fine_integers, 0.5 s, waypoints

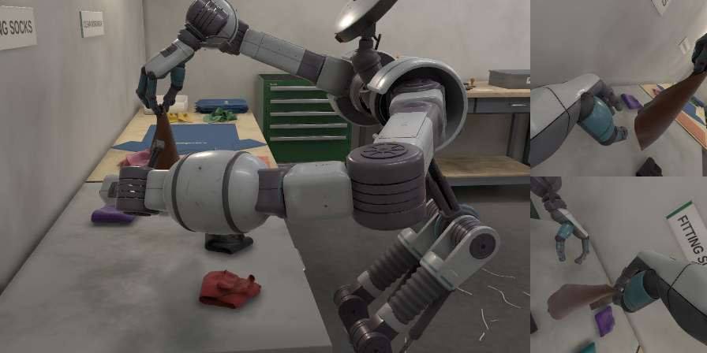R 692 45 1181, 14 -28 -95, 89 46 -1, 0, tips 23 50 152, 30 72 154, 6 69 152. L 731 213 997, -35 -79 -50, -92 40 0, 39, tips 21 -29 153, 30 -88 154, 5 -88 154. Base. Camera 586 1332 1394, -12 -95 -30, -99 12 1
69169,4518,118050,14866,24496,-2453,0,2251,5034,15196,2953,7172,15414,553,6894,15238,73142,21340,99685,11926,-18220,6825,3894,2093,-2852,15291,2982,-8786,15441,550,-8785,15448,0,0,0

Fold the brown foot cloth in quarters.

69162,4584,118308,9875,25406,-2214,0,2272,5905,14896,2922,6365,15121,559,6822,15204,74380,21102,99328,11403,-18244,6639,3928,2107,-2822,15294,2978,-8794,15439,553,-8793,15444,4,0,0
